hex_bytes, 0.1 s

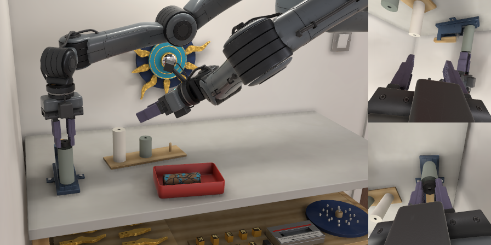R -294 468 1082, 0 100 0, -88 0 -47, 24. L -85 413 1164, -79 53 31, -36 -1 -93, 58. Base. Camera 609, 1 35 94, 100 -3 0

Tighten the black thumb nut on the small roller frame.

7FD803804800804AD0E5B800800800800800800617800800800
